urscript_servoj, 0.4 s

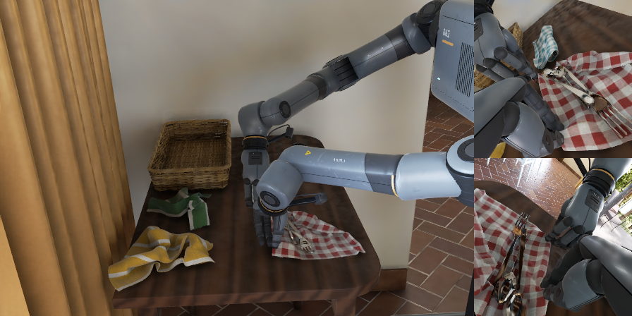R joints 50 33 -57 84 81 -57 -38, 577 7 60, 0 0 -100, 9 100 0, 0, tips 16 40 123, 24 49 124, 6 46 124, -13 48 121. L joints 42 51 -56 92 92 -53 -49, 559 130 33, 1 -1 -100, -14 99 -1, 0, tips 16 -35 123, 23 -47 124, 6 -44 122, -13 -48 121. Torso joints 660. Base. Camera 646 1064 648, -1 -92 -40, -100 3 -4
servoj([0.8725, 0.5714, -0.9950, 1.4689, 1.4090, -0.9985, -0.6611]) # right
rq_move(255) # right
set_thumb([0.016, 0.040, 0.123]) # right
set_index([0.024, 0.049, 0.124]) # right
set_middle([0.006, 0.046, 0.124]) # right
set_ring([-0.013, 0.048, 0.121]) # right
servoj([0.7393, 0.8986, -0.9809, 1.6061, 1.6084, -0.9182, -0.8571]) # left
rq_move(255) # left
set_thumb([0.016, -0.035, 0.123]) # left
set_index([0.023, -0.047, 0.124]) # left
set_middle([0.006, -0.044, 0.122]) # left
set_ring([-0.013, -0.048, 0.121]) # left
set_torso([0.660])
set_base([0.000, 0.000, 0.0000])

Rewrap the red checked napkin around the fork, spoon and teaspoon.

set_thumb([0.019, 0.060, 0.115]) # right
set_index([0.023, 0.040, 0.120]) # right
set_middle([0.006, 0.041, 0.122]) # right
set_ring([-0.012, 0.048, 0.121]) # right
servoj([0.7423, 0.9025, -0.9764, 1.6066, 1.6140, -0.9245, -0.8579]) # left
set_thumb([0.019, -0.052, 0.117]) # left
set_index([0.023, -0.037, 0.119]) # left
set_middle([0.006, -0.042, 0.121]) # left
set_ring([-0.012, -0.048, 0.121]) # left
set_base([0.000, 0.000, 0.0003])
